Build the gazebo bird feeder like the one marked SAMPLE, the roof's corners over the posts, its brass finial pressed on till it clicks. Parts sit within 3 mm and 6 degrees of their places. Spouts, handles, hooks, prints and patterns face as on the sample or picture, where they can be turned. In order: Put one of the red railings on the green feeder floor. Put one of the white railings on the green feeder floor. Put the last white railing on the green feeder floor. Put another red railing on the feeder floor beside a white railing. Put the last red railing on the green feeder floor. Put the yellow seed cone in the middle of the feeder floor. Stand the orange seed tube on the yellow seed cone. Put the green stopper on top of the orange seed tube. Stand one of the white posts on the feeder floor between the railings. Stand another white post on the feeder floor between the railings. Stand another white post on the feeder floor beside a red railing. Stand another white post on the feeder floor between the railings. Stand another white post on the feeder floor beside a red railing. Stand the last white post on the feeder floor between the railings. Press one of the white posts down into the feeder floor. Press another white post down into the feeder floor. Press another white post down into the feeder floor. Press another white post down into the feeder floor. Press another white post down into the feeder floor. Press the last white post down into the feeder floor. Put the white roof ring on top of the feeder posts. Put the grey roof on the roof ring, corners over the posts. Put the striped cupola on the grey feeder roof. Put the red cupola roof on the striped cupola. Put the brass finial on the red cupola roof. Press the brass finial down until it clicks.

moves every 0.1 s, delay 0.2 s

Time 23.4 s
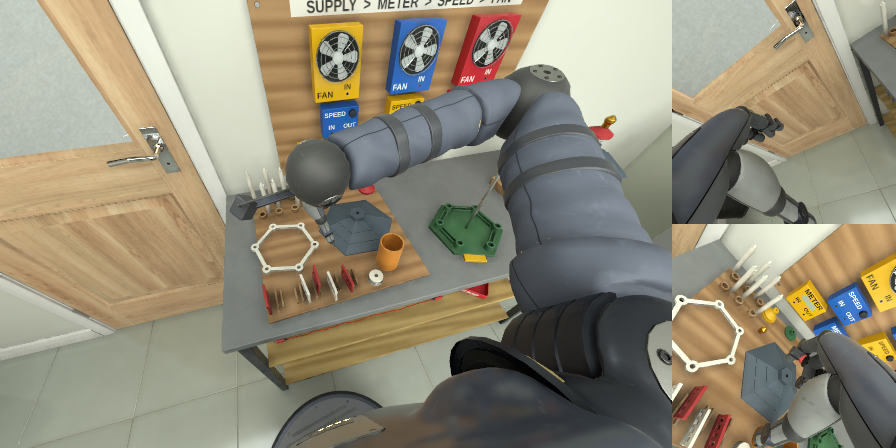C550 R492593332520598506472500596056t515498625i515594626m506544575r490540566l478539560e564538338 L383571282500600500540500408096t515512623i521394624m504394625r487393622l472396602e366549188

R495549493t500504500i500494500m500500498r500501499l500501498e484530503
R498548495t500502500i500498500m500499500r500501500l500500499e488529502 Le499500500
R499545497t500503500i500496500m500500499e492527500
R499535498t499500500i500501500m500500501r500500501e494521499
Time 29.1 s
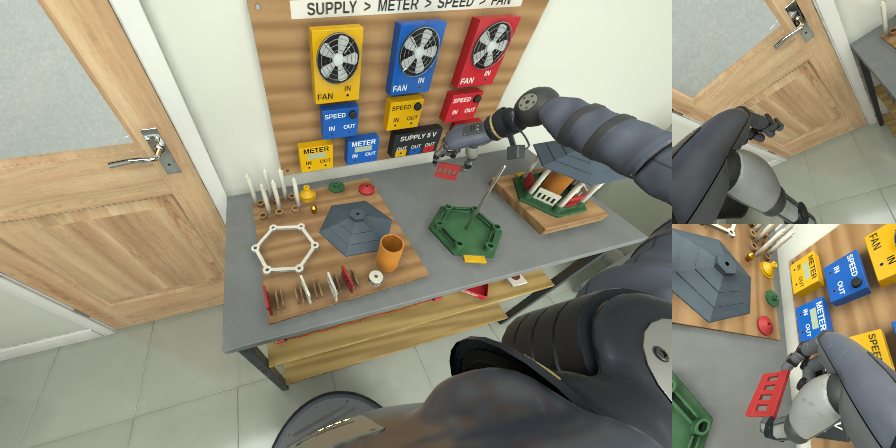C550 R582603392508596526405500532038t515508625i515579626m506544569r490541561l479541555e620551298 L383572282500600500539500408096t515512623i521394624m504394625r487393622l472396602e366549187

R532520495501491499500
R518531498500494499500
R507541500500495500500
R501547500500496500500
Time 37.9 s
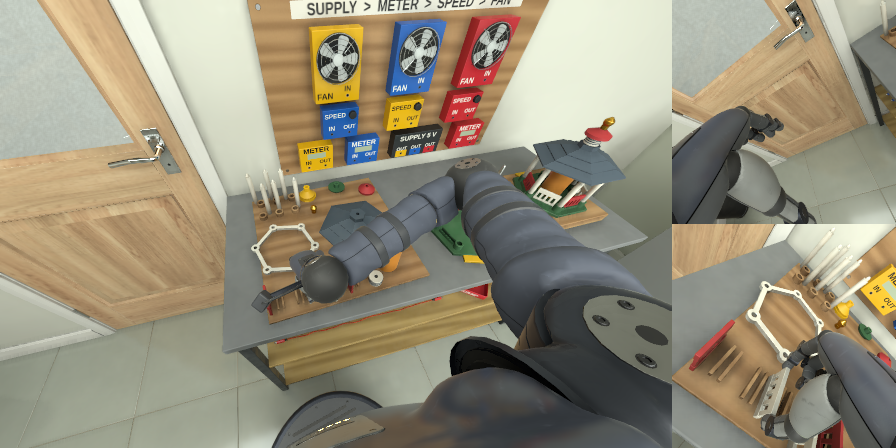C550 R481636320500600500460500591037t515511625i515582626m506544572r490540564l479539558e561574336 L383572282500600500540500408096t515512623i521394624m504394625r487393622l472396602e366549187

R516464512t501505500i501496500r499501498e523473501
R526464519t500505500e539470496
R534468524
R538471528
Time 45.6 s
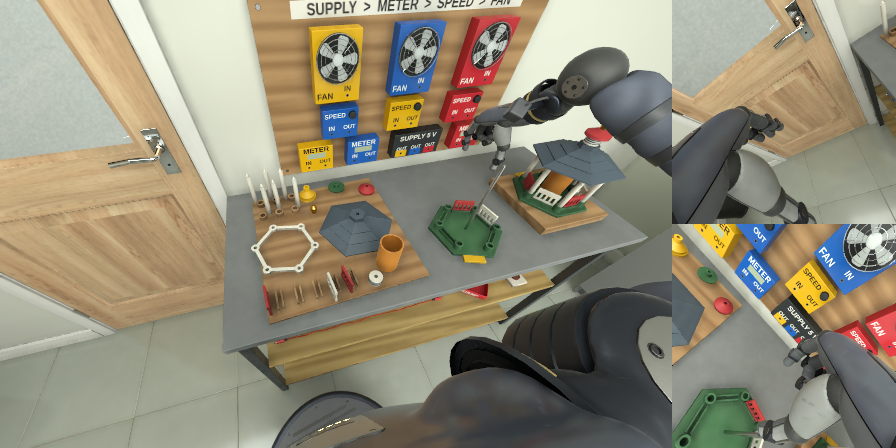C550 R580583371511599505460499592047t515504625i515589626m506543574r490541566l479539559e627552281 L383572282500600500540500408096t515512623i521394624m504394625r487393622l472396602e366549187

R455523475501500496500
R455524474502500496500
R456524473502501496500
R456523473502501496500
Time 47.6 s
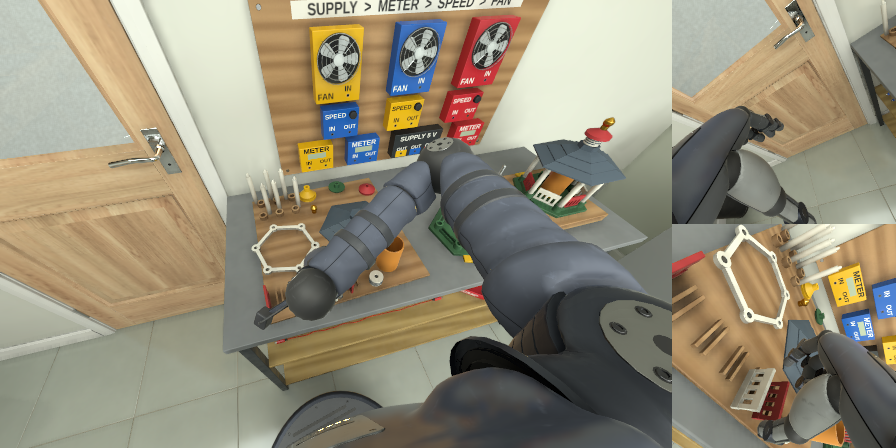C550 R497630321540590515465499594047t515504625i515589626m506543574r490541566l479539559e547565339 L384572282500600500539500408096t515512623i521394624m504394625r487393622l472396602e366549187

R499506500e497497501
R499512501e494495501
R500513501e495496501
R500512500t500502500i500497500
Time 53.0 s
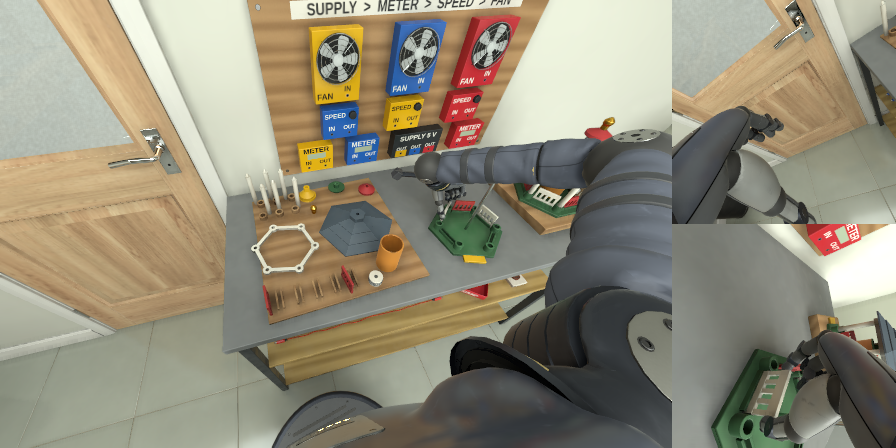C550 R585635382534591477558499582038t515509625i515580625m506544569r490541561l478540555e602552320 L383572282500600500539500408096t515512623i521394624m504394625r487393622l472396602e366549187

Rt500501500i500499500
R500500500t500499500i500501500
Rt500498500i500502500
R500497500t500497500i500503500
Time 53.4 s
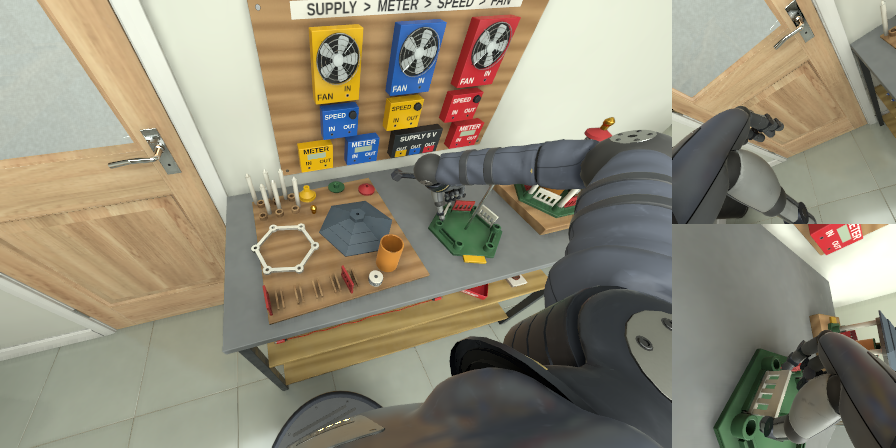C550 R585636382534591477558499582038t515508625i515580625m506544569r490541561l478540555e601552320 L383572282500600500539500408096t515512623i521394624m504394625r487393622l472396602e366549187

R500489500t500495500i500504500
R499479499t500496500i500508500m500500503r500500502l500500502
R492470494501498501500t500499500m500500504l501499503e508489492
R483466489501496502500m500500504r500500502
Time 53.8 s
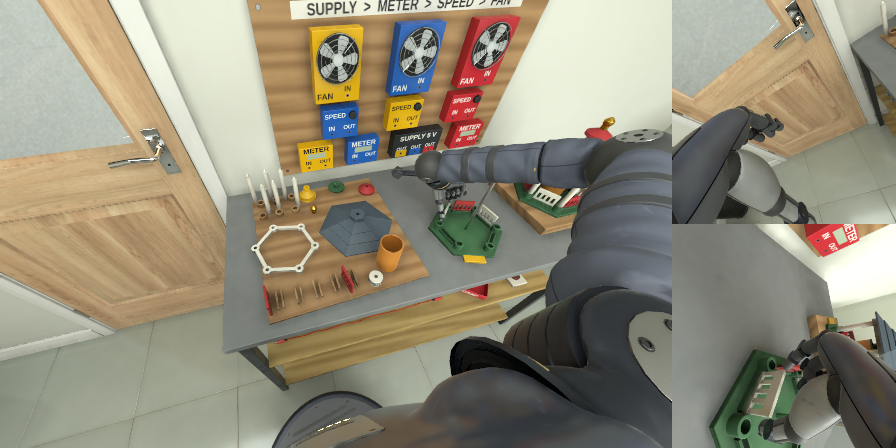C550 R585633382534591477558499582045t515504625i515584625m506544569r490541561l478540555e602552320 L383572282500600500539500408096t515512623i521394624m504394625r487393622l472396602e366549187

R472469483502494503500m500500503r500500502l501499502
R463476478502492505500r500500502
R458484475502491506500l500500501
R456490474502491506500r500499501l500500501
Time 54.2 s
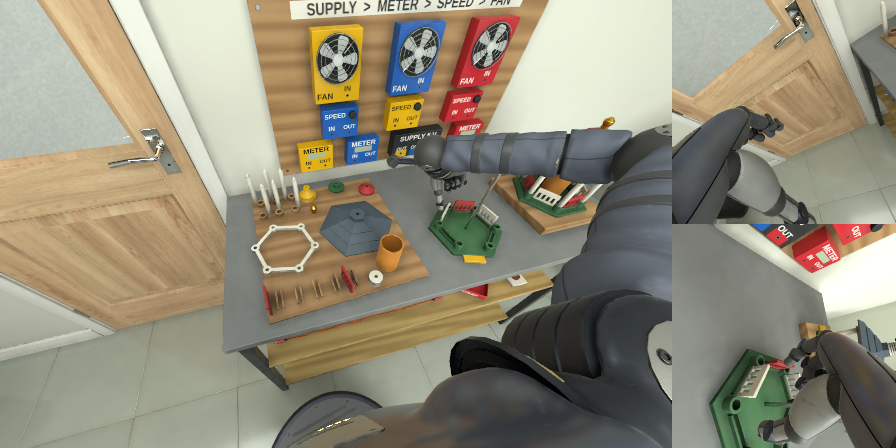C550 R575620377532593482551498586047t515504625i515590625m506543574r490541564l479539559e606548316 L383572282500600500539500408096t515512623i521394624m504394625r487393622l472396602e366549187

R455494473502490506500r500499501e494494505
R454496473502490506500
R454498473502491506500
R454500473502490506500
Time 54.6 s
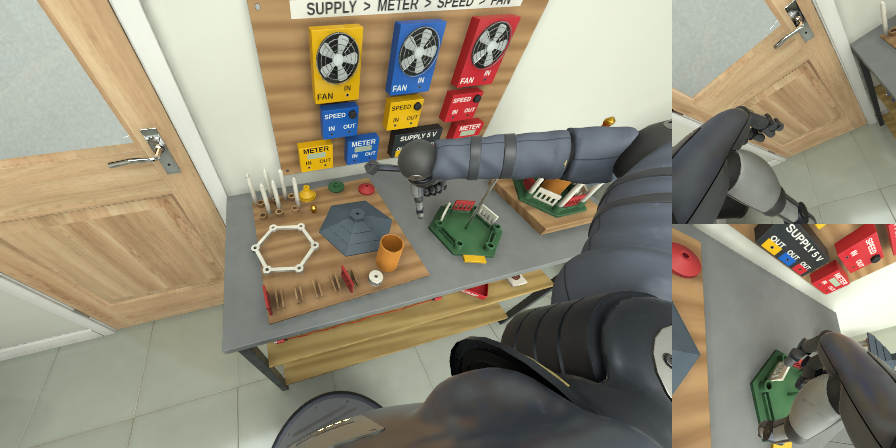C550 R556615366526596490538499592047t515504625i515590625m506543574r490540566l479539560e606546316 L383572282500600500539500408096t515512623i521394624m504394625r487393622l472396602e366549187

R455501473501490507500
R456502473501490507500e480498515
R456503474501490507500e474496517
R455503474501490507500
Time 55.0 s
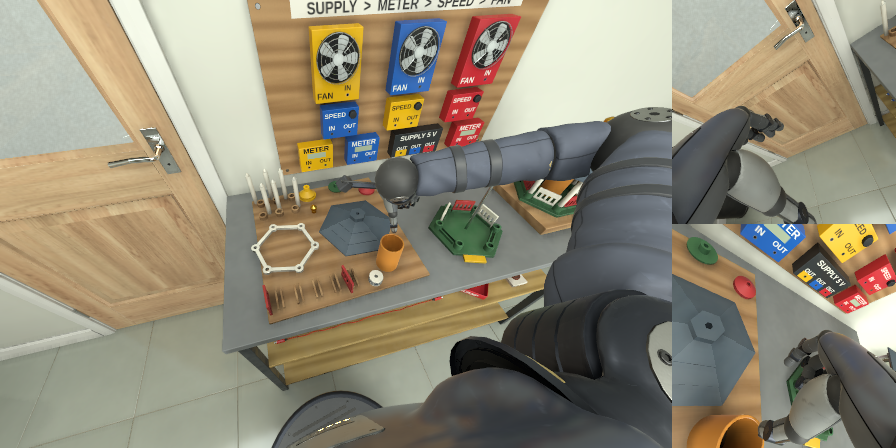C550 R536615355518598496525499597047t515504625i515590625m506543574r490540566l479539560e599546322 L383572282500600500540500408096t515512623i521394624m504394625r487393622l472396602e366549187

R455504474500490507500
R455505474500490507500
R455505474500490507500e463505516
R455506474500491507500e463505516
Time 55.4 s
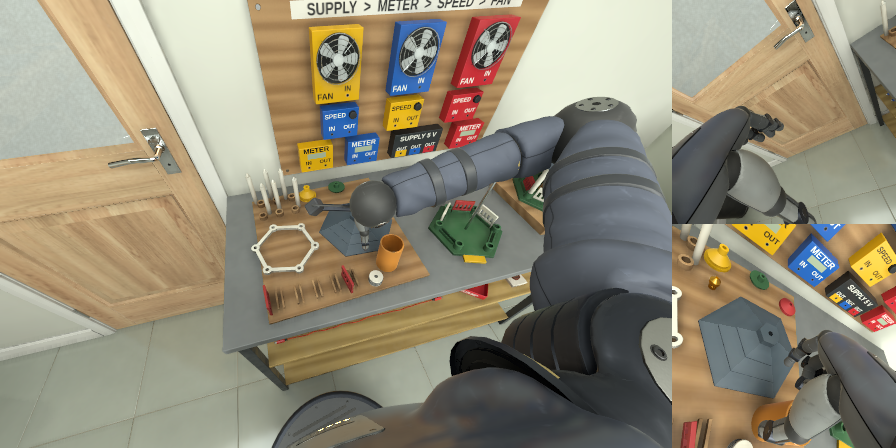C550 R516617344508600500510499600047t515504625i515590625m506543574r490540566l479539560e588546330 L384572282500600500539500408096t515512623i521394624m504394625r487393622l472396602e366549187

R456506474499490507500e461508512
R456506474499490507500e460508510
R456507474499490507500e461511509
R455507474499490507500e460513506 L500499500
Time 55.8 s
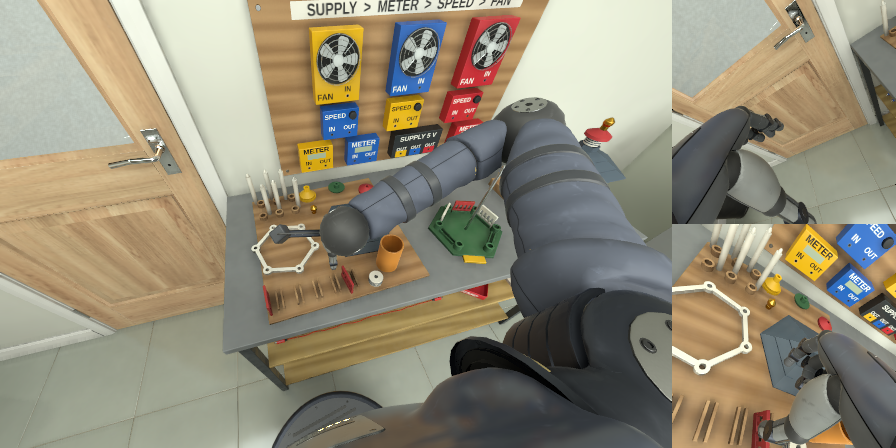C550 R498620334500600500497500600047t515504625i515590625m506543574r490540566l479539560e571549337 L383572282500600500539500408096t515512623i521394624m504394625r487393622l472396602e366549187

R456508474499490507500e461512504
R456509475499490507500e463513502
R457511476498490507500e465515499
R461514477498491506500e469516498
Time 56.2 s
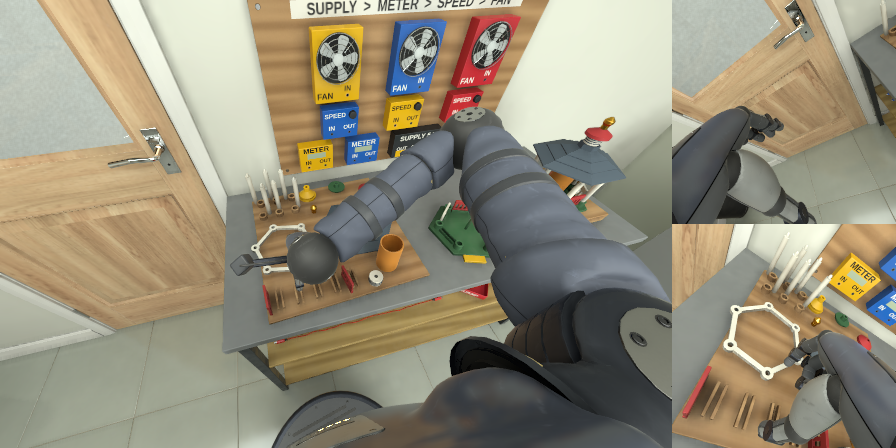C550 R475623322489599498480500598047t515504625i515590625m506543574r490540566l479539560e553553340 L383572282500600500540500408096t515512623i521394624m504394625r487393622l472396602e366549187

R472515483499493505500e478516497
R483513490499495504500e489511498
R493508496
hold
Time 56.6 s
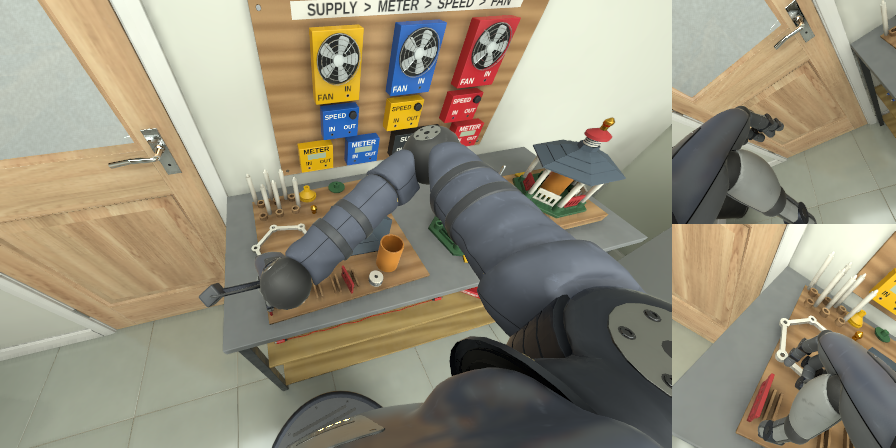C550 R460629313481598494468500595047t515504625i515590625m506543574r490540566l479539560e540560339 L384572282500600500539500408096t515512623i521394624m504394625r487393622l472396602e366549187

hold
hold
R501506501
R501512501
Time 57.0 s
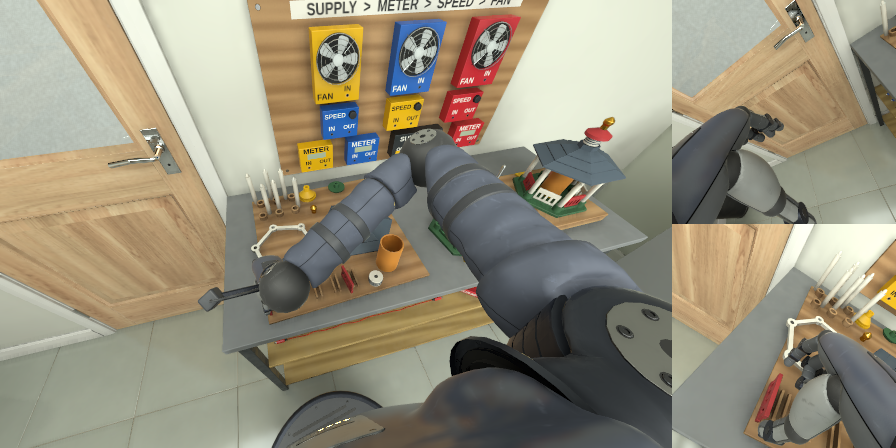C550 R459630313480598493467500595047t515504625i515590625m506543574r490540566l479539560e538561339 L383572282500600500540500408096t515512623i521394624m504394625r487393622l472396602e366549187

R501513501
R501511500t500502499i500494500
R500508500t500503499
R500504500t500504500i500494500
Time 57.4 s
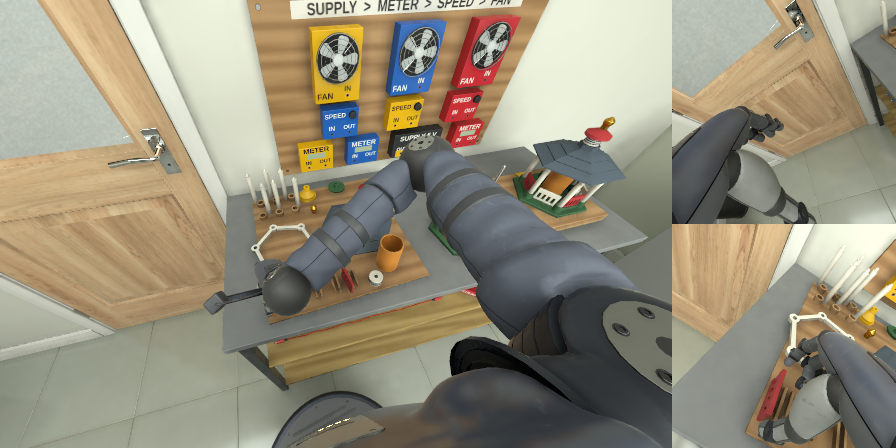C550 R459634313480598493467500595047t515504625i515590625m506543574r490540566l479539560e539564339 L383572282500600500539500408096t515512623i521394624m504394625r487393622l472396602e366549187

R500502500t500505500i500494500
Rt500505500i500494500
Rt500504500i500495500
Rt500503500i500497500
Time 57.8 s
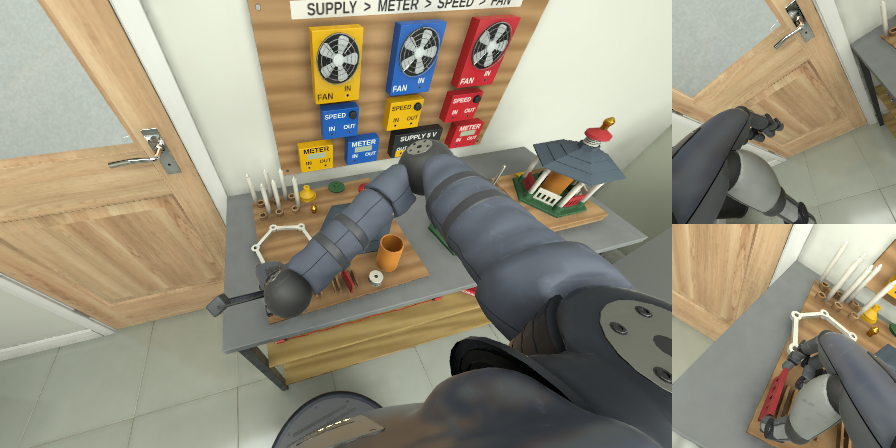C550 R459637313480598494468500595038t515509624i515581625m506543574r490540566l479539560e539566338 L383572282500600500539500408096t515512623i521394624m504394625r487393622l472396602e366549187

Rt500504500i500496500m500500497r500500498l500500498
Ri501495500r500500497
R500498500t501505500m500500497r500500497l501500497
R500489500m500500497r500501497
R501477500e501482503
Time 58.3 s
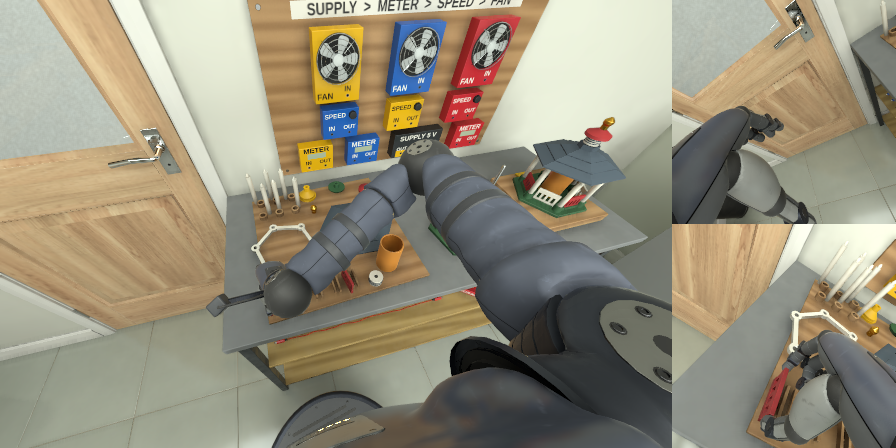C550 R459637313480598494467500595037t515510624i515580625m506543571r490540563l479539558e539566338 L383572282500600500539500408096t515512623i521394624m504394625r487393622l472396602e366549187

R502462501t500505500l500501499
R504451501500501499500
R508446503e512466503
R512446505499502500500e516464500
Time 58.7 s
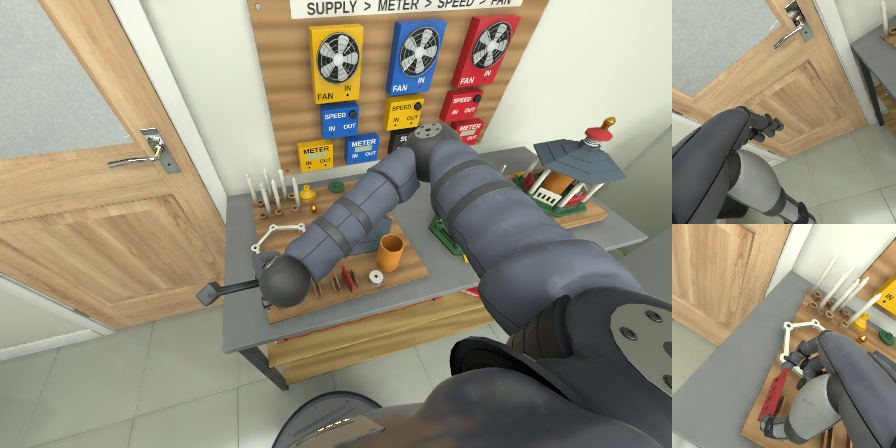C550 R460624313480598494468500595037t515510624i515580625m506543569r490541561l479540556e540559339 L383572282500600500540500408096t515512623i521394624m504394625r487393622l472396602e366549187

R518448508500503500500e525466500
R523451509500503500500e532469498
R529455513500505500500
R535460515500506500500
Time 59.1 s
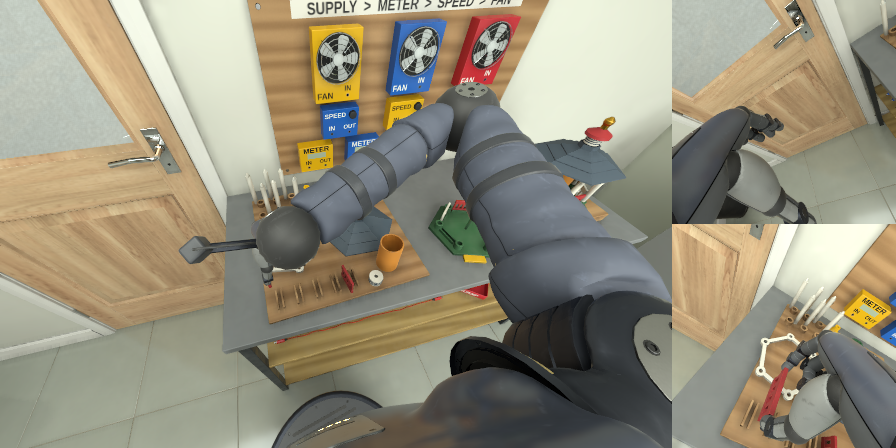C550 R466601316480598494471500596037t515510624i515580625m506543569r490541561l479540556e547544340 L383572282500600500540500408096t515512623i521394624m504394625r487393622l472396602e366549187

R540465517500506500500
R543470518500507499500
R545475519500507499500e555492481
R547480520500507500500e557499476
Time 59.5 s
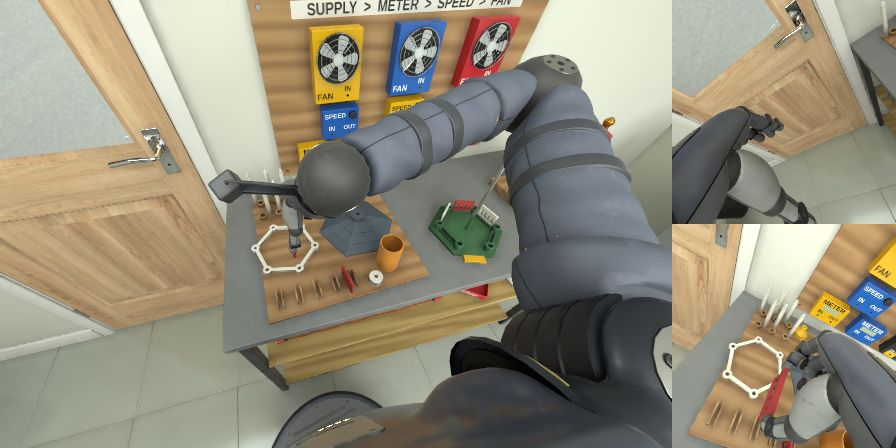C550 R482585322479598496480500598037t515510624i515580625m506543569r490541561l479540556e567535336 L383572282500600500539500408096t515512623i521394624m504394625r487393622l472396602e366549187

R549485521500508500500e557505472
R550488521500509500500
R550491521500508500500
R551494522500508499500
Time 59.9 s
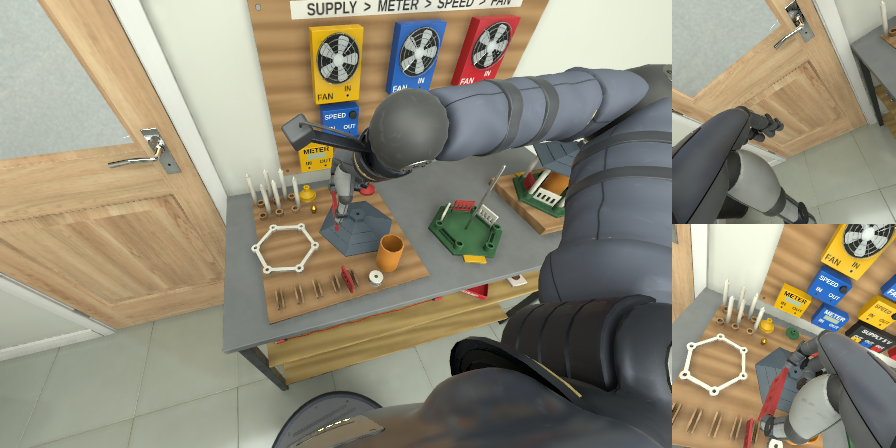C550 R503576331479598498491500600037t515510624i515580625m506543569r490541561l479540556e591535326 L383572282500600500539500408096t515512623i521394624m504394625r487393622l472396602e366549187

R551496522500509499500
R551496521500509500500
R551496521500508500500
R552496521500508499500
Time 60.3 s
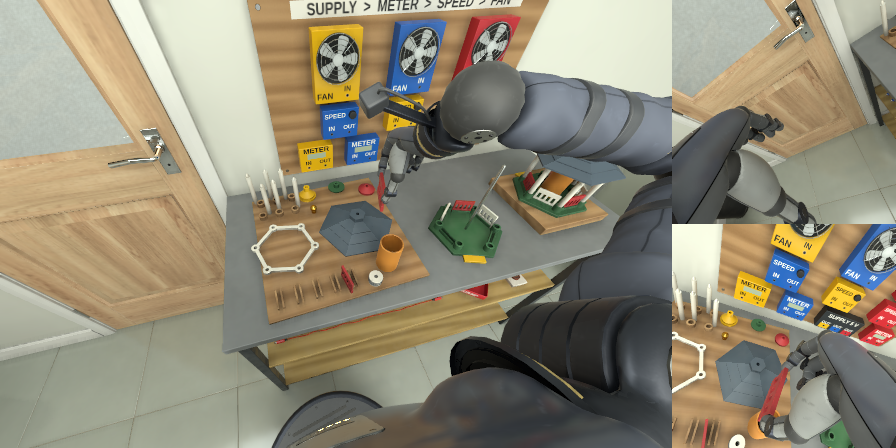C550 R525574340479598501504500600037t515510624i515580625m506543569r490541561l479540556e611543310 L383572282500600500539500408096t515512623i521394624m504394625r487393622l472396602e366549187

R552496520500509499500
R552497519501509500500
R552496518501508500500
R552496517500508499500e508514474
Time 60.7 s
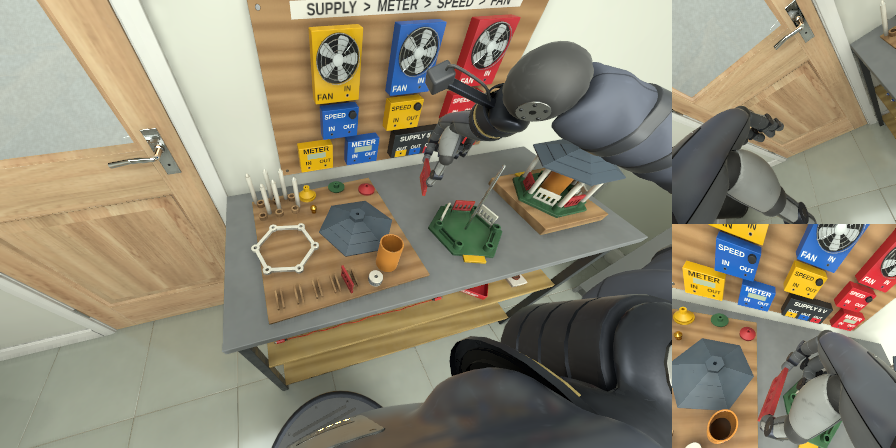C550 R548572349479598503517500599037t515510624i515580625m506543569r490541561l479540556e623550293 L383572282500600500539500408096t515512623i521394624m504394625r487393622l472396602e366549187

R552496516500509499500
R552496516501509500500
R554497514500509500500
R554497511500509500500
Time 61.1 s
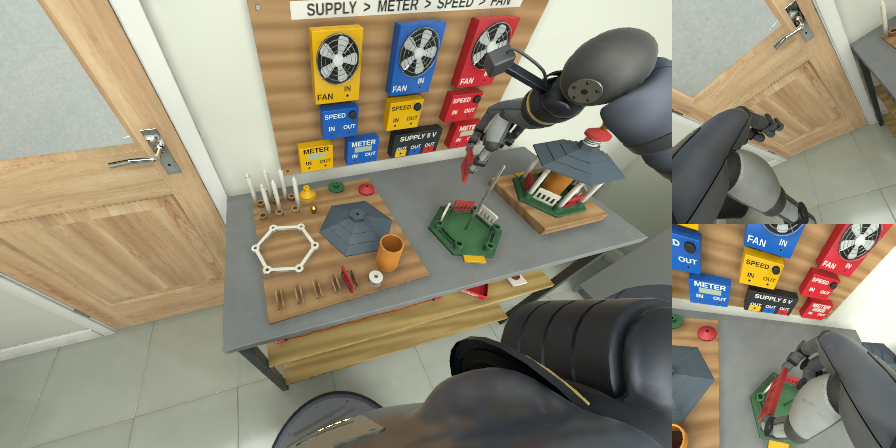C550 R571571356480598506529500596037t515510624i515580625m506543569r490541561l479540556e627556280 L383572282500600500539500408096t515512623i521394624m504394625r487393622l472396602e366549187

R554498507500508499500e503509483
R552501503501508499500e502510483
R547513501501508500500e502510479
R541527500500508500500e502509476
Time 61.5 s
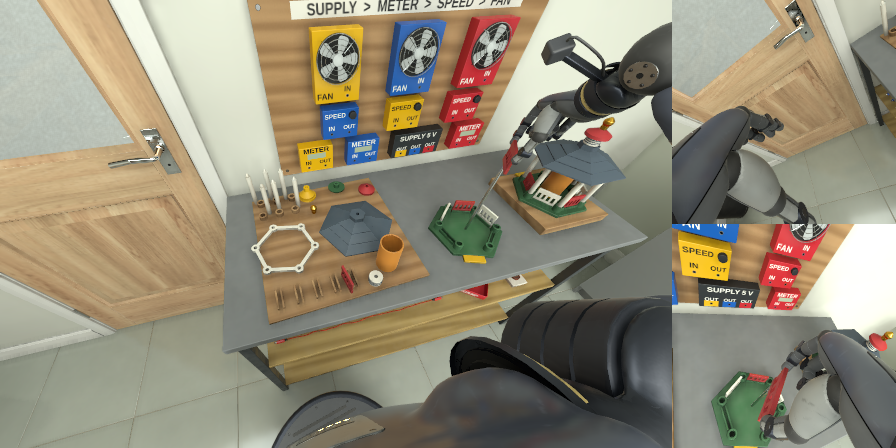C550 R591570360481598508539500592037t515510624i515580625m506543569r490541561l479540556e629559272 L383572282500600500540500408096t515512623i521394624m504394625r487393622l472396602e366549187

R532540500500507499500e501508476
R523548500500506499500e500508479
R515553500500505500500e500507480
R511555500501505500500e499505485
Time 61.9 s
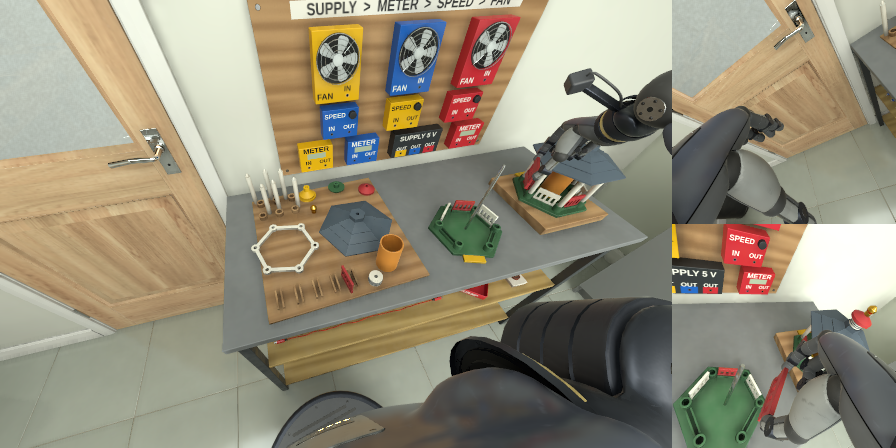C550 R611583360482598510550500587037t515510624i515580625m506543569r490541561l479540556e629563262 L383572282500600500539500408096t515512623i521394624m504394625r487393622l472396602e366549187

R508555500501504500500e499504489
R505554500500503500500e499505495
R503554500500503500500
R501551500
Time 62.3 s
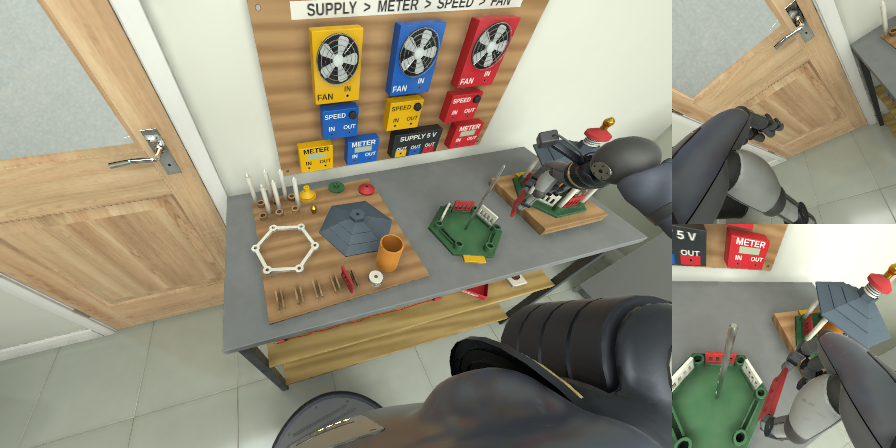C550 R615607360483598512556500583037t515510624i515580625m506543569r490541561l479540556e629566255 L383572282500600500539500408096t515512623i521394624m504394625r487393622l472396602e366549187

R500540500500501500500
R500527500e499505504
R500513499e499505501
R500504499
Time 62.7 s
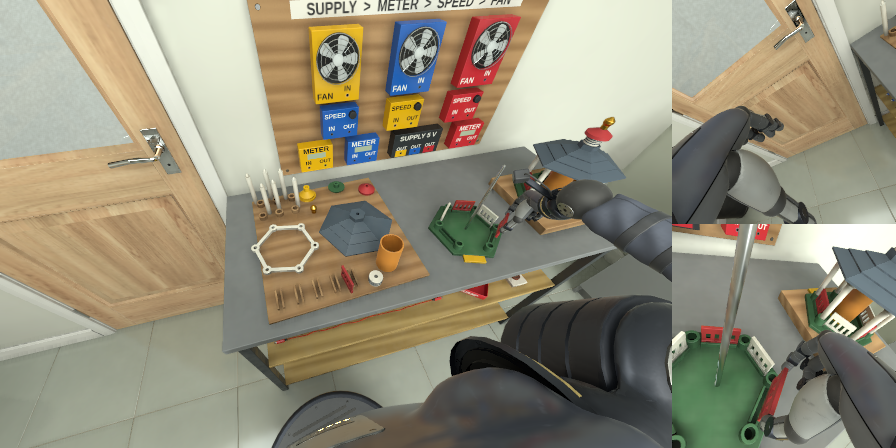C550 R616626360483598512557500582037t515510624i515580625m506543569r490541561l479540556e629566256 L383572282500600500540500408096t515512623i521394624m504394625r487393622l472396602e366549187

hold
hold
R500501501501501499500
R500504501502501499500
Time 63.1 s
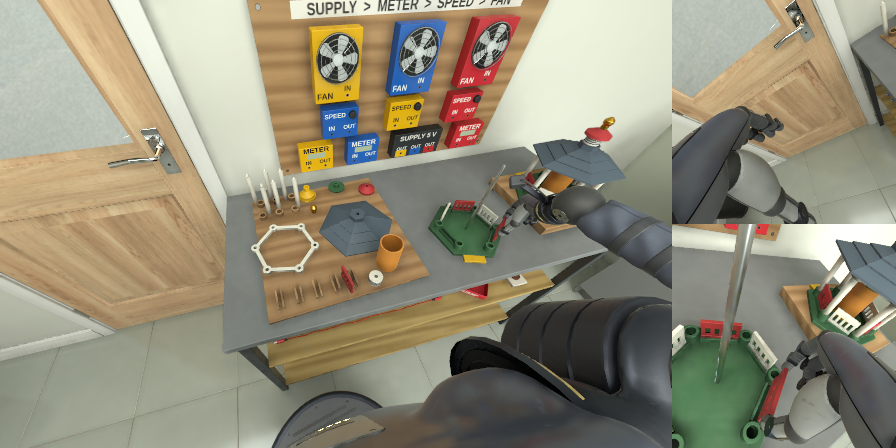C550 R616629360483598512558500582037t515510624i515580625m506543569r490541561l479540556e629568256 L383572282500600500540500408096t515512623i521394624m504394625r487393622l472396602e366549187

R500507501
R500510500
R500512500
R500512500
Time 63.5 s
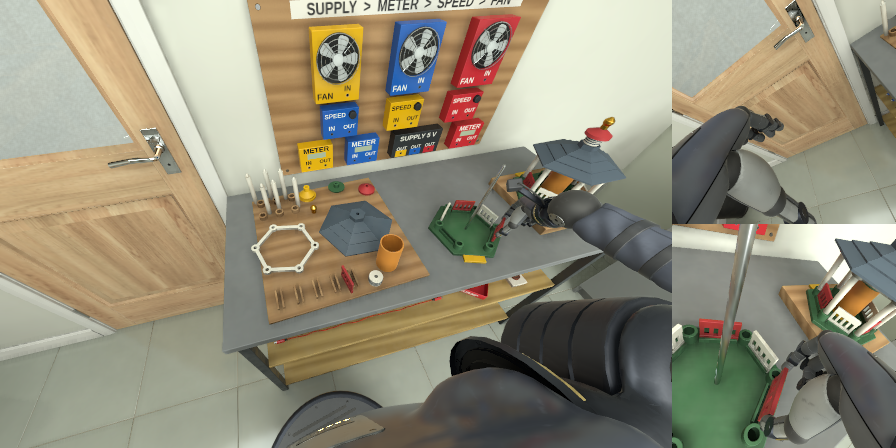C550 R616631360484598514558498581037t515510624i515580625m506543569r490541561l479540556e629568256 L383572282500600500539500408096t515512623i521394624m504394625r487393622l472396602e366549187

R500507500
R500502500
hold
hold
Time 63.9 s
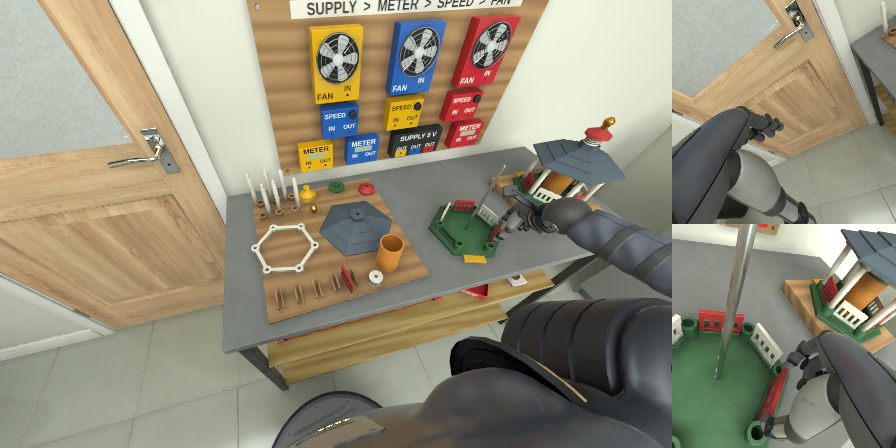C550 R616635360484598514558498581037t515510624i515580625m506543569r490541561l479540556e629568257 L383572282500600500539500408096t515512623i521394624m504394625r487393622l472396602e366549187

R500502500t501505500i499495500m500500499l500500499
R500504500t501503500i500497500
Rt500501500i500499500m500501500l501500500
Rt500499500i501501500m500500501l500500501
R500499500t499498500i500502500
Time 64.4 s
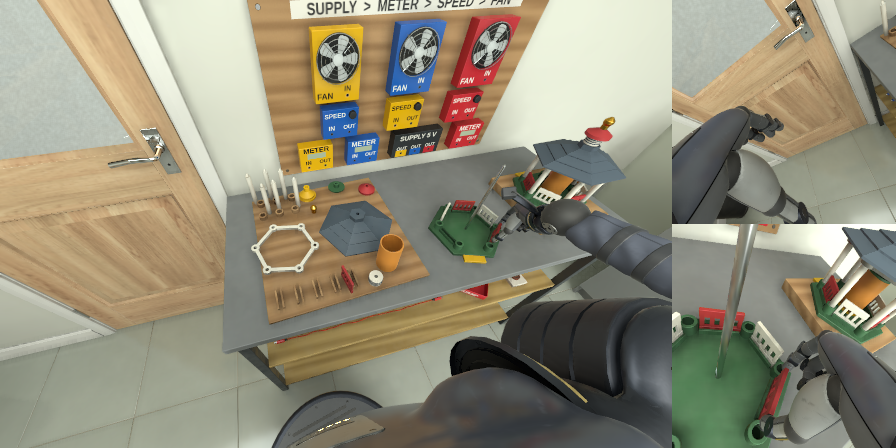C550 R616636360484598514558498581037t516510624i515581626m506543568r490541561l479540555e629569257 L383572282500600500539500408096t515512623i521394624m504394625r487393622l472396602e366549187

R500497500t499497500i500503500
R500488500t500495500i500504500
R500477500t500496500i500507500m500500502r500500502l500500501
R499463500m500500504l501499502e501496493
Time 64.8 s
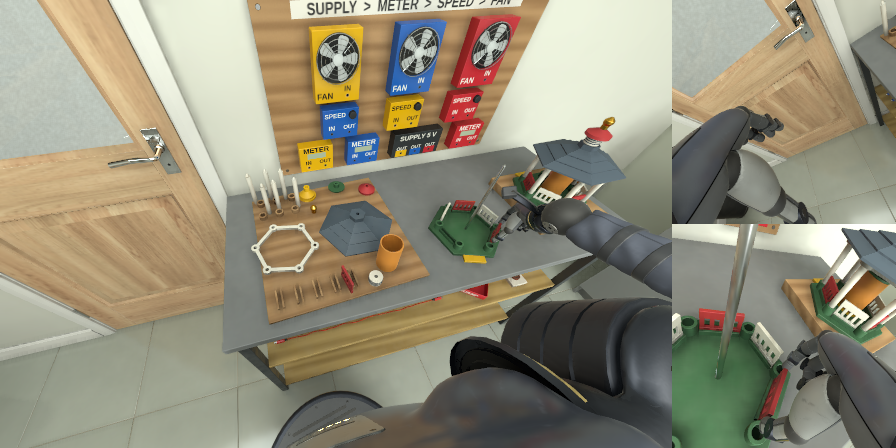C550 R616635360484598514558498581041t515507624i515583626m506543569r490541561l478540556e629568257 L383572282500600500540500408096t515512623i521394624m504394625r487393622l472396602e366549187

R498452500m500500504r500500502l501499503e500498496
R497446501r500500502e501496497
R495446502499499499500r500500502e501494504
R492446503499498499500m500500501l500500501e501493510
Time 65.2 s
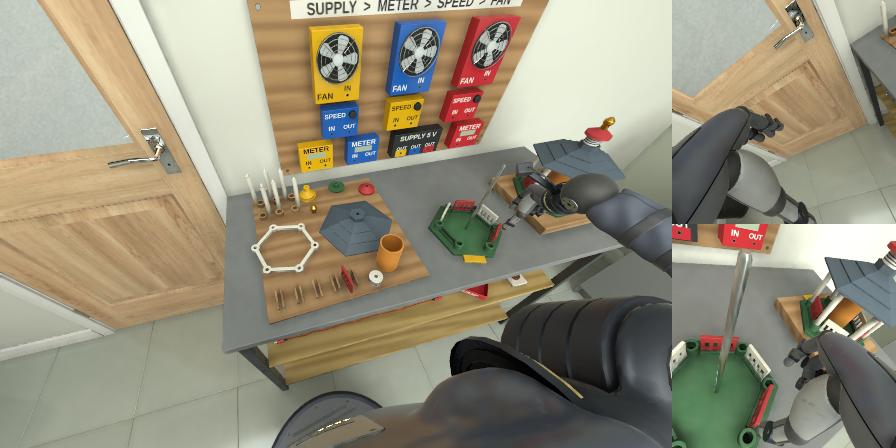C550 R615620360484598514558498581048t515504624i515589626m506543573r490541563l479539558e629567255 L383572282500600500540500408096t515512623i521394624m504394625r487393622l472396602e366549187

R488447505499497498500r500499501e501493516
R481452508498495498500r500499501e500491525
R475459511497494497500e499489531
R469475514497492496500e498488532
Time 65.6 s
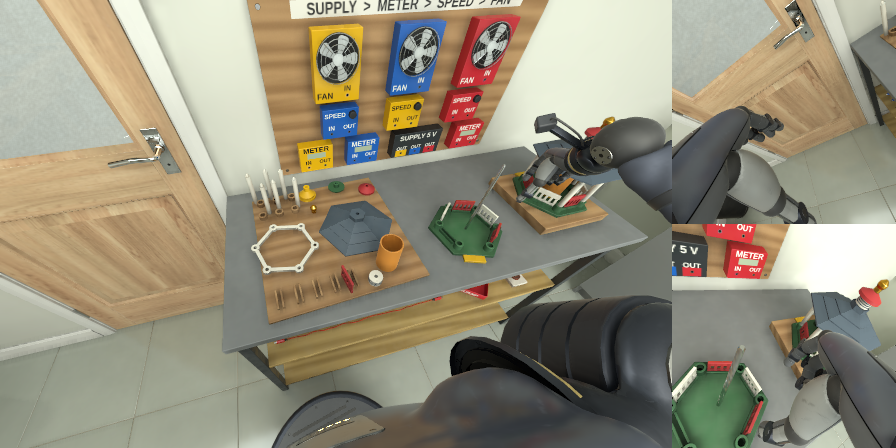C550 R611594362486598512556498583048t515504624i515590626m506543574r490540565l479539559e629564259 L383572282500600500540500408096t515512623i521394624m504394625r487393622l472396602e366549187

R462492516497491495500
R455507513497489494500
R450515508497488493500
R449520500497487492500
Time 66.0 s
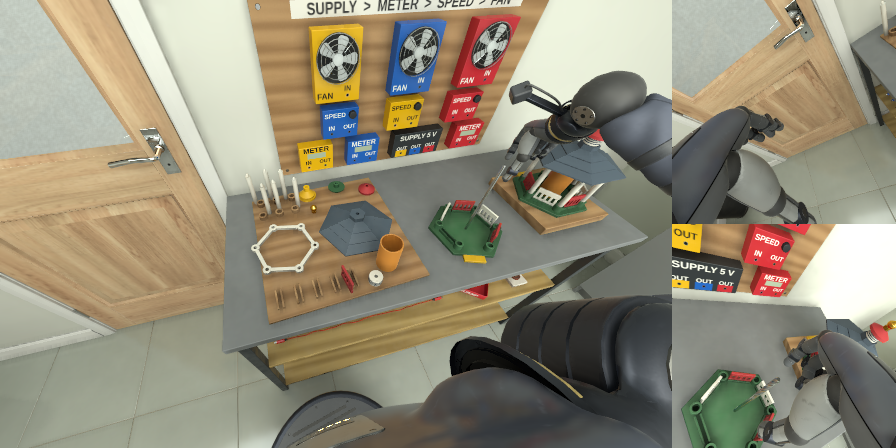C550 R597586368491599506545498589048t515504624i515590626m506543574r490540566l479539560e629559272 L383572282500600500540500408096t515512623i521394624m504394625r487393622l472396602e366549187

R450521493497486492500
R450522486498487493500
R451522482498487493500
R453521479498487492500
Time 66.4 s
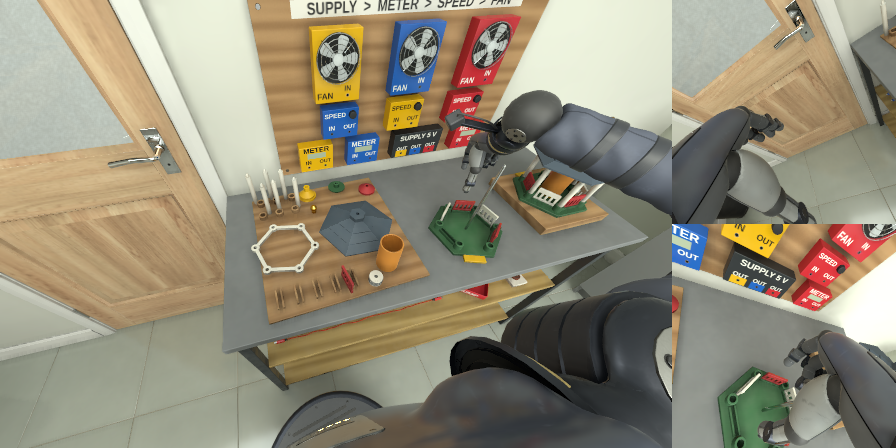C550 R578593368501600501528499596048t515504624i515590626m506543574r490540566l479539560e626554284 L383572282500600500540500408096t515512623i521394624m504394625r487393622l472396602e366549187

R454521477499487492500
R455521475499488493500
R456522473499488493500e478494535 Le500500500
R456522472500488493500
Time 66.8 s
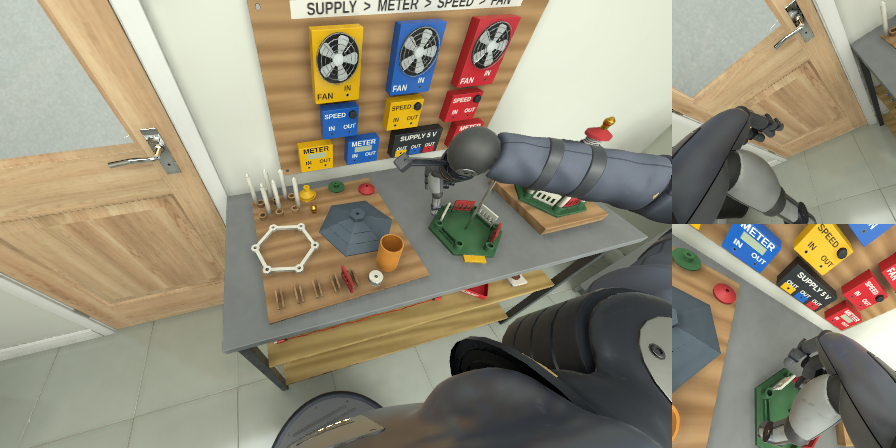C550 R555604358514599500507499600048t515504624i515590626m506543574r490540566l479539560e621551296 L383572282500600500540500408096t515512623i521394624m504394625r487393622l472396602e366549187

R457520471501488493500
R457522470500488492500
R457522471500488492500e449502545
R457522471501488493500
